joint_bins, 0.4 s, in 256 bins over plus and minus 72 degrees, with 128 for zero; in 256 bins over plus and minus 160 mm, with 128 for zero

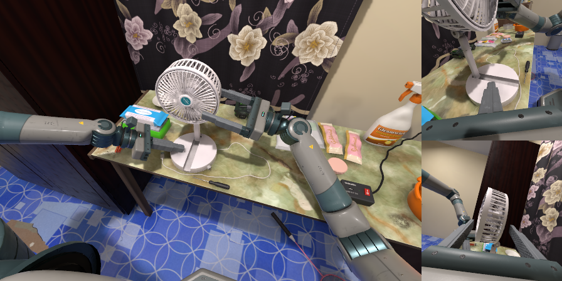R joints 37 11 -39 95 -69 45 -69, 586 163 245, 1 98 17, 99 -3 10, 103. L joints 77 75 -112 115 -29 12 -89, 535 270 48, 43 -74 -51, -87 -50 0, 0. Torso joints 606. Base. Head 17 48. Camera 127 25 610, 64 20 -75, 30 -95 0

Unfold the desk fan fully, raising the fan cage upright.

127 129 129 128 129 129 127 206 134 128 123 129 125 128 132 80 128 128 128 128 128 128
